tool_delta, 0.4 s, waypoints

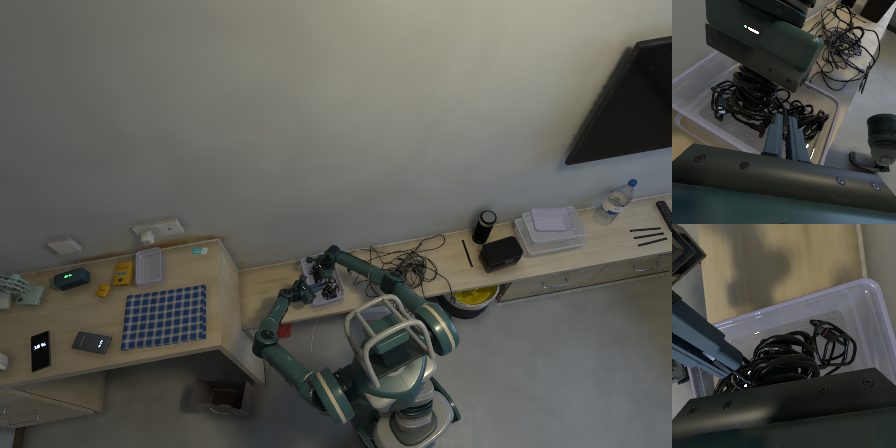R -219 1935 836, -41 90 -15, -25 5 97, 0. L -208 1904 778, 63 62 47, 60 0 -80, 7. Base. Camera 1998, -6 86 50, 100 7 0

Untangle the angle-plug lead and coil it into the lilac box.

R500500484500500512501 L503496503500500500494 B500500500
